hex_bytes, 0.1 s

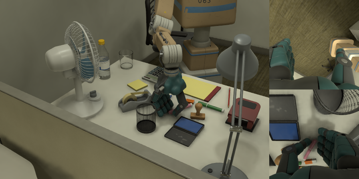R 134 786 1079, 2 100 -1, -80 2 60, 24, tips 0 -26 180, 43 24 183, 14 24 183, -14 24 183, -43 24 183. L 1173 490 1472, 0 100 0, -98 0 -18, 156, tips 0 97 180, 43 -93 183, 14 -93 183, -14 -93 183, -43 -93 183. Camera 815, -2 53 85, 100 3 0

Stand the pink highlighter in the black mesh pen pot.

80A80280A800800800D8A800800800800800800800800800800800800800800800800800800800800800000800800800800800800800800800800800800800800800
